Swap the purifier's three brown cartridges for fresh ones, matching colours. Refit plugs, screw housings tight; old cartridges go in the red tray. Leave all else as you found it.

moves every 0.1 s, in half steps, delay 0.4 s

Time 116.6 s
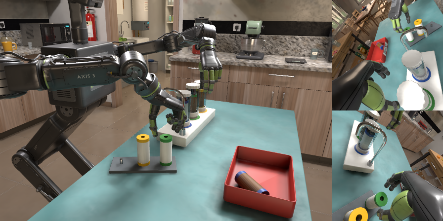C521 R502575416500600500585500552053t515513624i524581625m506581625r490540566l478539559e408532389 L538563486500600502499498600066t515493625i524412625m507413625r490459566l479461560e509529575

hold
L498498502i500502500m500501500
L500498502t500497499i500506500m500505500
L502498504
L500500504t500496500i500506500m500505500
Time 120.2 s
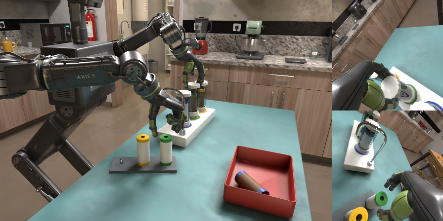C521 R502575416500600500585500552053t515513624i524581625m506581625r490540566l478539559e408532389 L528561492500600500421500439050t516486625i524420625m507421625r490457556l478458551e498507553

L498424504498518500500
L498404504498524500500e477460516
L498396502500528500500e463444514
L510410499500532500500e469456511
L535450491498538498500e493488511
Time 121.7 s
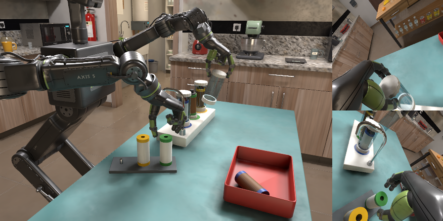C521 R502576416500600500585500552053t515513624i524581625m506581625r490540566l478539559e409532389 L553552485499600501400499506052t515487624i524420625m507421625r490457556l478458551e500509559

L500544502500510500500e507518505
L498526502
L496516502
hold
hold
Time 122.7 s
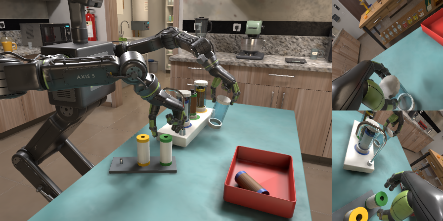C521 R502576416500600500585500552053t515513624i524581625m506581625r490540566l478539559e408532389 L558576483500600500404500528052t514487624i524420625m507421625r490457556l478458551e507523564

hold
L498496502
hold
Rt500505500i500496500m500497500 Lt502479497i498510499m500508498
R500504504t500506500i500495500m500495500 Lt501491500i499504500m500504500
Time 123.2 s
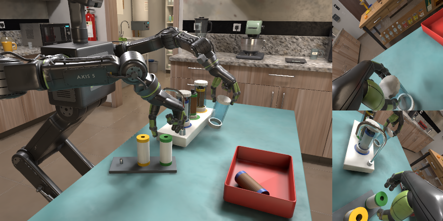C521 R502576416500600500585500552053t515513624i524581625m506581625r490540566l478539559e408532389 L558576484500600500404500528052t515487624i524420625m507421625r490457556l478458551e507523564

R500510504t500506500 Lt500501500i500499500m500499500
R500518504t500505500i500496500m500495500 L498496502t500503500i500497500m500497500
R500522504t500504500i500496500m500495500 Lt500504500i500495500m500495500
R500522504t500504500i500496500 L498494502t500505500i500494500m500493500r500502503l500501503
R500516502t500504500i500496500m500495500 Lt500503500i500497500m500495500r500503504
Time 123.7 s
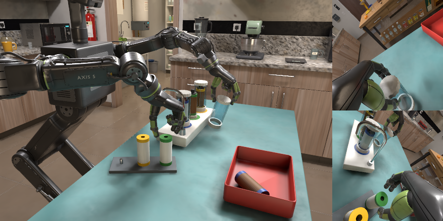C521 R502576416500600500585500552045t515517624i524577625m506577625r490540566l478539559e408532389 L558575484500600500404500528053t515488625i524419626m506421625r490457556l478458551e507523564

R500508502t500504500i500496500m500496500 L498482504t500501500m500498500r500502506l501502506
Rt500499500i500496500m500496500 L498464504500502500500r500500504l500501504
Rt500502499i499501500m501500500 L487456507500516500500t500499500r500500503l500500503
Rt501508499i499499500m500499500r500500499 L469460511500534500500r500500502l500500502
Rt501514498i499497500m500497499r500500497l501500497 L459468516498544500500r500500502
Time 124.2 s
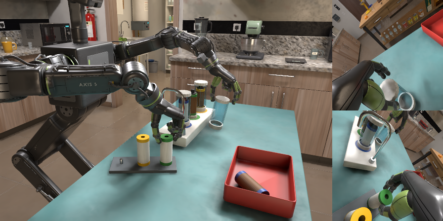C521 R502582416500600500585500552034t515522625i524571625m506571625r490540566l478539559e409534389 L558575483500600500404500528065t515494625i524413626m507413625r490459559l478459553e507522563

R498496504t501514497i499494499m500494498 L457476516498550500500r500500502e499498552
R498486504t501512497r500500497 L455480516498552500500r500500502l501500501
R498474502t501513497i499491498m500492498r500500497l501501498 L455480514500552500500
R500458502l501501498 L455482514500552500500l501500501
R500448502i500492498r500500497l500500498e504480504 L455482516500552500500
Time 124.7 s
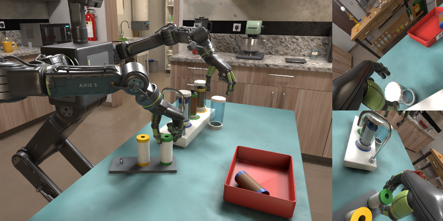C521 R502582416500600500585500552031t515525624i524571626m506570625r490540564l479539557e409534389 L551565486500600500415500552064t515493625i524413626m507414625r490460564l478460558e506520571

R498452502l500500498 L453480517498552502500
R498464502r500501497l500500498 L453482517498550502500
R498478502 L457484516500548500500
Ri499493499r500501498l500501498 L461482514500548500500e501508508
L469486511500538500500
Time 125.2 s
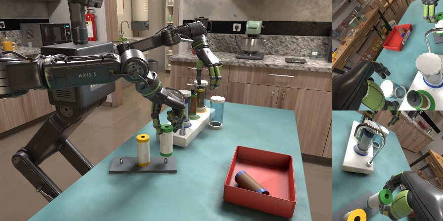C521 R503573417500600500585500552030t515524624i524570625m506569625r490540560l479540554e409532390 L539560489501600500450500586064t515493625i524413626m507414625r490460566l479460559e506522583

L477490510500524500500
Rr500501499l500501499 L487494507500514500500
hold
hold
Rr499501499
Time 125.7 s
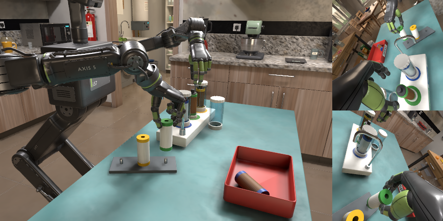C521 R502570417500600500585500552030t515524624i524570625m506569625r490541557l478541551e409530390 L529557493500600500488500599064t515493625i524413626m507414625r490460566l479460559e507525587

hold
hold
L498500502
hold
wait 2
L498502502t500496500i500504500m500505500
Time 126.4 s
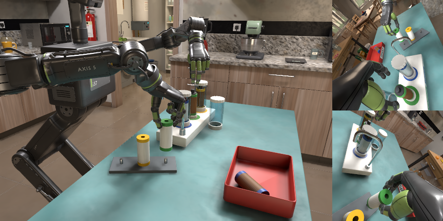C521 R502570417500600500585500552030t515524624i524570626m506569625r490543556l478542551e409530390 L529556493500600500492500600064t515493625i524413626m507414625r490460566l479460559e507526587

L498506502
L498512502t500496500i500505500m500505500
L498514500t500496500i500505500m500505500
L498516500t500496500i500505500m500505500
L498518502t500496500i500505500m500505500
L498520502t500496500i500505500m500505500
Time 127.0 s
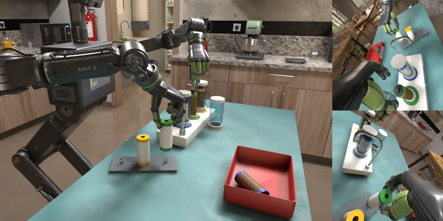C521 R502570417500600500585500552030t515524624i524570626m506569625r489543556l478542551e409530390 L528558493500600500492500600057t515490625i524417626m506418625r490460566l479460559e507527587

L500522502t500496500i500505500m500505500
L500518502t500496500i500506500m500505500
L498516502t500496500i500506500m500505500
L498512502t500496500i500506500m500505500
L498508504t500495500i500506500m500506500
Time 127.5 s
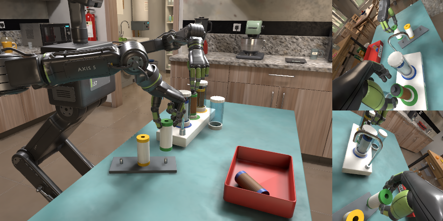C521 R502570417500600500585500552030t515524624i524570626m506569625r489543556l478542551e409530390 L528563492500600500492500600044t515484625i524425626m506426626r490460566l479460559e507529588

Lt500495500i500506500m500506500
L498500502t500495500i500506500m500506500
Lt500495500i500506500m500506500
Lt500495500i500506500m500506500
Lt500494500i500506500m500506500
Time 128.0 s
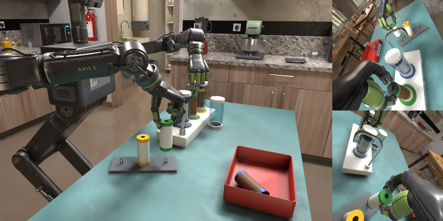C521 R502570417500600500585500552030t515524624i524570626m506569625r489543556l478542551e409530390 L528567492500600500492500600029t515478625i524434626m506434626r490460566l479460559e508531588

L498500504t500494500i500506500m500506500
Lt500494500i500501500m500506500
R500496504 L500502504t500498499i499502499m500503499
R509490515 Lt500494498i499505498
R523484528500502500500 L498504502t501489496i499507497m499504497r500500497l500500498
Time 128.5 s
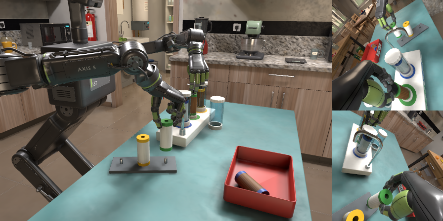C521 R502570417500600500585500552030t515524624i524570626m506569625r489543556l478542551e409530390 L528567492500600500492500600012t515470625i524443626m506443626r490460566l479460559e508532588

R541476546498506500500 Lt501488496i499506498
R552470561498506500500 Lt501487497m500505498r500500497l500500497
R559464571500506500500e567460530 Lt501486496i498506498m500505498r500500497
R563462574500508500500e568458536 L498500502l501499498
R563460574500508498500e570462541 L498486502r500500497l501499498
